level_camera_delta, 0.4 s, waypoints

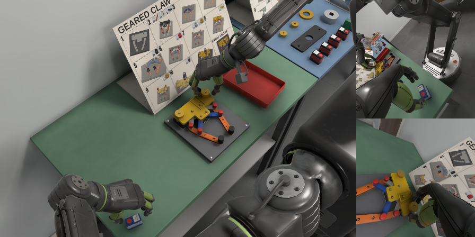R 91 851 693, 1 100 1, -100 1 9, 32, tips 15 23 125, 24 70 125, 7 70 125, -10 41 63, -21 39 59. L -110 854 299, 1 100 -1, -91 0 -41, 50, tips 15 -14 124, 24 -79 125, 6 -79 125, -10 -40 66, -21 -39 60. Base. Camera 915, 0 82 57, 100 0 0

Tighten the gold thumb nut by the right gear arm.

R499499501498455500500t500500500i500500500m500500500r500500503l500500501 L500500500500500500501t500500500i500500500m500500500r500500500l500500500 B500500500
